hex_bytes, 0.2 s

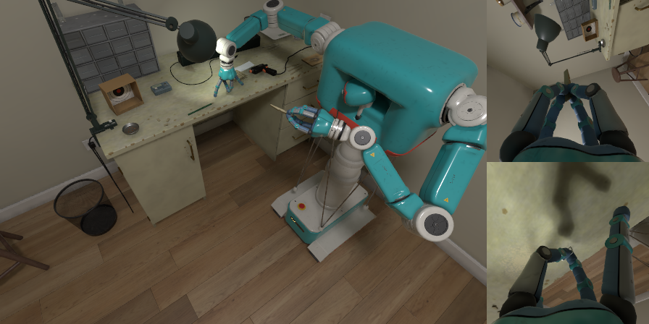R -70 753 1092, 1 100 1, 57 0 -82, 0, tips 0 -4 120, 83 0 119, 0 2 123, -76 0 122. L 148 514 619, -89 -3 45, 17 90 39, 4, tips 0 8 122, 5 0 122, 0 -9 123, -5 0 123. Camera 1540, 0 77 64, 100 -1 0

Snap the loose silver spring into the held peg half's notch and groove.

7BC77B864800800800FFF800800800800800800800800800800800800800800800800800800FFF80080080080080080080080080D800800800
